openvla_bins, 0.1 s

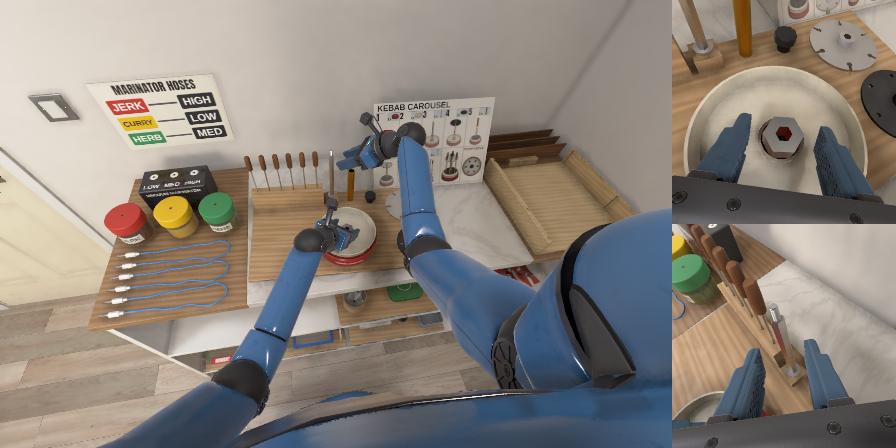R 27 -192 892, -71 10 70, 42 -74 53, 39. L 28 14 892, 39 -15 91, 86 41 -30, 62. Base. Camera 1709, 0 -59 -81

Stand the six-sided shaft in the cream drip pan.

128 128 128 128 128 128 107 121 128 111 130 131 130 200 128 128 128
